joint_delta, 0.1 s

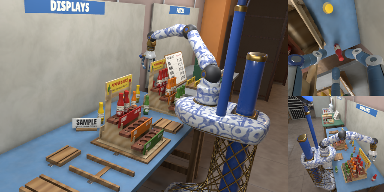R joints 41 47 29 67 -32 62 42, 612 -290 263, 12 -19 -98, 63 -75 22, 43, tips 0 -29 147, 25 14 147, -26 14 147. Torso joints 594. Base. Camera -299 1527 715, 43 -84 -32, -87 -48 9

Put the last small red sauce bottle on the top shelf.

R517552480441497484490501t500500500i500500500m501500500 T498 B500500500
